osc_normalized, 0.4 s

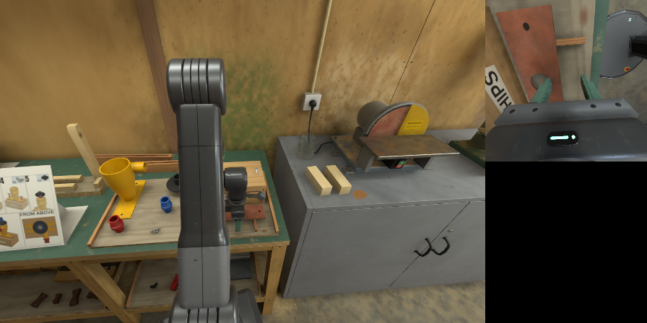R 421 -157 36, 0 0 -100, -98 20 0, 57. Base. Camera -85 -26 729, 76 -23 -61, -29 -96 0

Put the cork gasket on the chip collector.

[0.000, -0.002, 0.002, 0.002, 0.002, 0.002, 0.99, 0.000, 0.000, 0.000]
